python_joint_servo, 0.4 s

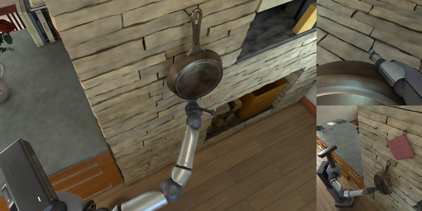R joints 96 53 102 56 124 26 -21, 742 -338 1308, 85 11 51, 43 40 -81, 0, tips 55 80 66, 19 36 49, 4 36 46, -11 36 42. Torso joints 827. Camera 36 -394 2170, 52 18 -84, 31 -95 0
arm.servo_j([1.673, 0.920, 1.788, 0.973, 2.157, 0.458, -0.373])
arm.gripper.move(0.000)
arm.move_thumb(0.055, 0.080, 0.066)
arm.move_index(0.019, 0.036, 0.049)
arm.move_middle(0.004, 0.036, 0.046)
arm.move_ring(-0.011, 0.036, 0.042)
torso.move(0.827)

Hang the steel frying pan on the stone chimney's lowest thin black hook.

arm.servo_j([1.710, 0.952, 1.737, 1.040, 2.110, 0.442, -0.286])
arm.move_thumb(0.053, 0.081, 0.067)
arm.move_index(0.019, 0.036, 0.048)
arm.move_middle(0.004, 0.037, 0.044)
arm.move_ring(-0.011, 0.037, 0.040)
